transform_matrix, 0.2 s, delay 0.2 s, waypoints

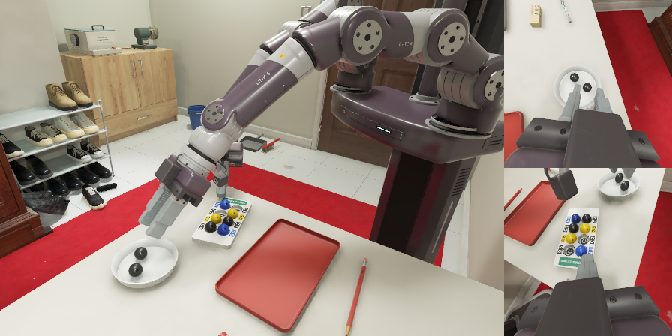R 568 25 808, 30 71 -64, 92 -39 0, 0. L 734 155 849, 65 16 -74, 24 -97 -1, 29. Camera 738 619 1193, -34 -82 -46, -93 37 3
right matrix: 0.250 0.922 0.297 0.568 0.589 -0.388 0.709 0.025 0.769 -0.003 -0.639 0.808; gripper: 0.000
left matrix: 0.719 0.238 0.653 0.734 0.172 -0.971 0.164 0.155 0.674 -0.006 -0.739 0.849; gripper: 0.029

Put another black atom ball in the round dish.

right matrix: 0.261 0.920 0.292 0.567 0.593 -0.391 0.703 0.024 0.762 -0.010 -0.648 0.805
left matrix: 0.733 0.169 0.659 0.631 0.123 -0.986 0.116 0.134 0.669 -0.004 -0.743 0.847
